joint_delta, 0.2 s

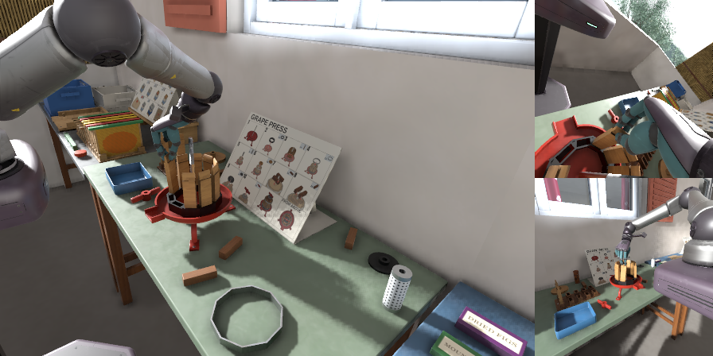R joints 50 64 69 99 -20 68 -107, 441 63 217, 3 10 -99, -59 80 7, 2, tips 16 37 124, 24 54 126, 6 54 125, -10 43 56, -22 42 51. Torso joints 741. Base. Camera 160 -728 569, 56 69 -46, 79 -61 5

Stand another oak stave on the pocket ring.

R484503492487500509508498t504522491i498490496m499489494r500500500l500500500 B500500500
